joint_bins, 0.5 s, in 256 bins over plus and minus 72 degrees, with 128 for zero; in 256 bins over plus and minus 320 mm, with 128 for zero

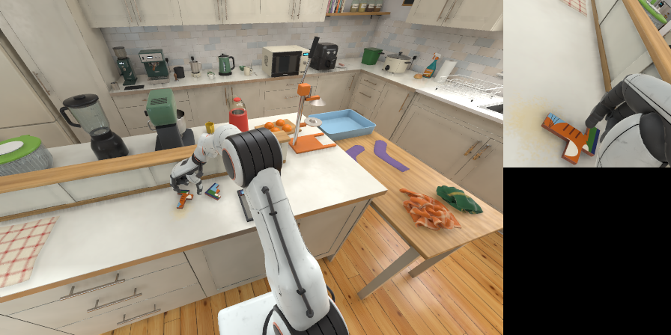R joints -10 38 86 33 52 -102, 696 238 56, 0 0 -100, 39 92 0, 51, tips 22 17 177, 22 116 178, 9 62 106, -14 57 94, -30 55 85. Torso joints 582. Base. Head -17 41. Camera 23 133 742, 72 -22 -66, -30 -95 0

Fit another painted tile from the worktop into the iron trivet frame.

126 131 125 129 127 129 96 128 128 128 128 128 128 128 128 128 128 128 128 128 128 128 128 128 128 128 128 128
